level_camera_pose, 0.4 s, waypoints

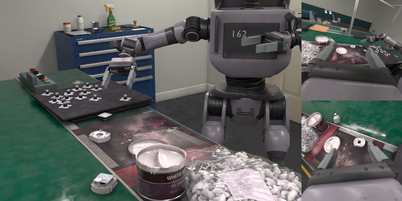R -141 372 1321, -22 59 -77, -94 9 33, 94. L 352 223 1262, -97 7 -24, -25 -8 97, 94. Camera 1311, -1 32 95, 100 3 0
R465593580478559423406509533094 L588556566403507476475492597094

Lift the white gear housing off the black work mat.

R456601565465582454427507568094
